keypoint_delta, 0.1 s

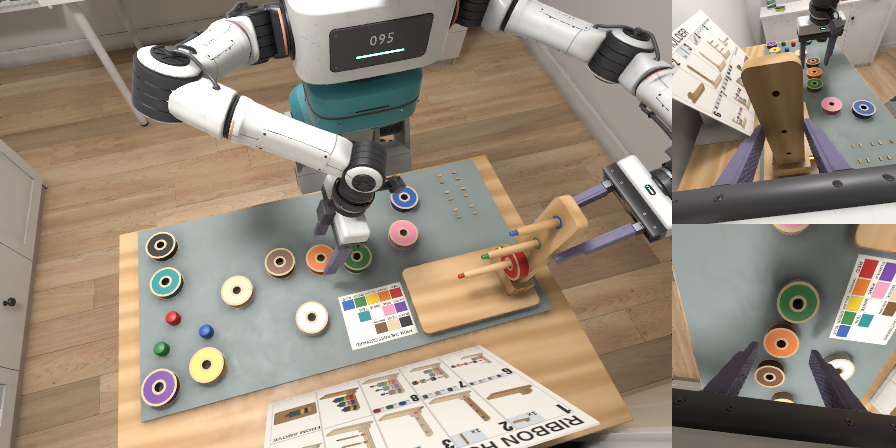R -26 722 339, -26 96 -8, 25 -1 -97, 79. L 363 603 303, -79 57 -21, -25 0 97, 60. Base. Camera 799, -1 88 48, 100 1 0

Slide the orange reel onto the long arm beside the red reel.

R499503504486495497486495497 L500500500502500490497500510 B500500500
